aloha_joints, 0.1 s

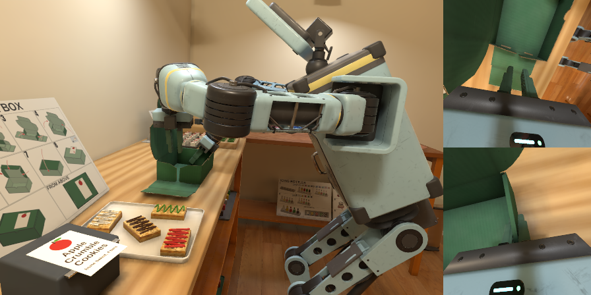R joints 130 25 -116 114 -129 70 -78, 550 -93 22, 59 -1 -81, -1 -100 1, 6. L joints 120 37 -80 92 97 -92 -30, 546 160 125, -3 -18 -98, -100 -6 4, 18. Torso joints 362. Base. Camera 288 994 326, 13 -97 -22, -99 -15 5
[2.098, 0.647, -1.400, 1.612, 1.701, -1.608, -0.528, 0.16, 2.270, 0.439, -2.027, 1.988, -2.258, 1.223, -1.358, 0.06, 0.362, 0.000, 0.000, 0.000]

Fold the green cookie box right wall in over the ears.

[2.108, 0.740, -1.415, 1.618, 1.726, -1.588, -0.294, 0.11, 2.266, 0.435, -2.035, 1.994, -2.301, 1.235, -1.332, 0.06, 0.360, 0.000, 0.000, 0.000]
